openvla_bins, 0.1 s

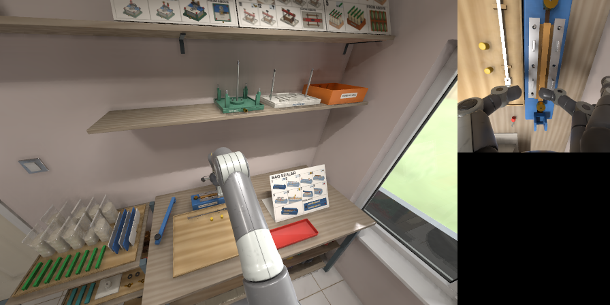R -73 264 1033, -1 83 56, -27 -55 79, 30, tips 0 -34 159, 30 124 157, 0 19 160, -30 124 157. Base. Camera 886, 0 -85 -53

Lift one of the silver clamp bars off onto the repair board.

128 129 128 128 127 126 36 128 129 128 128 128 128 128 128 128 128 128 128 128 128 128
